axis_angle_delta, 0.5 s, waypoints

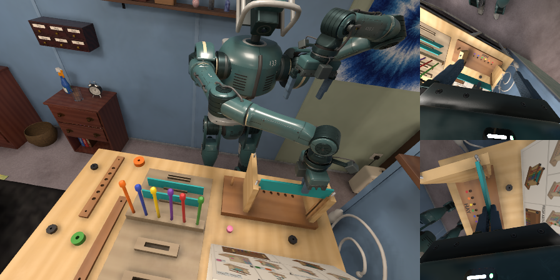R 567 74 211, 5 17 -98, 97 -24 0, 5. L 341 91 416, 0 0 -100, 0 100 0, 110. Base. Camera 858 -318 719, -71 15 -69, 13 99 9

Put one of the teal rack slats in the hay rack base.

right position: 0.0 0.0 -8.5; rotation: 0.21 -0.78 0.59 0.1; gripper: 0.0
left position: 0.0 0.0 0.0
base: 0.0 0.0 0.0
